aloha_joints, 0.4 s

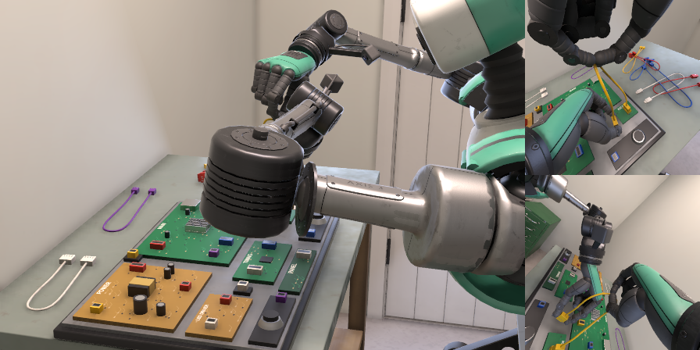R joints 102 82 -62 121 137 -53 -48, 471 -154 195, 24 42 -88, 15 87 46, 0, tips 17 41 107, 19 54 108, 6 45 63, -10 43 56, -22 42 50. L joints 120 21 -91 116 69 -65 98, 443 -143 73, -18 -37 -91, -97 24 9, 7, tips 15 -31 125, 15 -62 126, 6 -43 74, -10 -40 66, -21 -39 60. Torso joints 107. Base. Camera 177 1005 514, 25 -91 -32, -97 -26 0
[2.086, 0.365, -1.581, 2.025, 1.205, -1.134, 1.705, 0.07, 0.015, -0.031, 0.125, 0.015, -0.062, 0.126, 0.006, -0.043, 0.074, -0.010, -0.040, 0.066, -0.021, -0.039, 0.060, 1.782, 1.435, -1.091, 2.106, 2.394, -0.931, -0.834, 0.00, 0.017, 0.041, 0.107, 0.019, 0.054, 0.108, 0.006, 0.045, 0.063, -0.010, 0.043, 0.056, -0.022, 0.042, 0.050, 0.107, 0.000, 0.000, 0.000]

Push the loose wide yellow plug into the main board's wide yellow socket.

[2.117, 0.383, -1.627, 1.997, 1.107, -1.208, 1.847, 0.00, 0.016, -0.047, 0.119, 0.017, -0.048, 0.120, 0.006, -0.044, 0.069, -0.010, -0.040, 0.061, -0.021, -0.040, 0.056, 1.737, 1.378, -1.122, 2.041, 2.367, -0.908, -0.896, 0.00, 0.019, 0.050, 0.102, 0.021, 0.047, 0.104, 0.006, 0.045, 0.063, -0.010, 0.044, 0.056, -0.021, 0.041, 0.051, 0.107, 0.000, 0.000, 0.000]
